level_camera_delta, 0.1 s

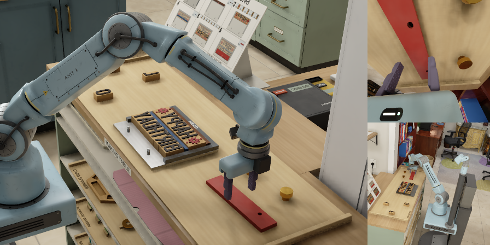R 168 811 1108, 0 100 -1, 84 0 55, 56. Camera 860, 1 51 86, 100 -3 0

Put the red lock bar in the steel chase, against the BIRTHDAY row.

R500519500500500500500
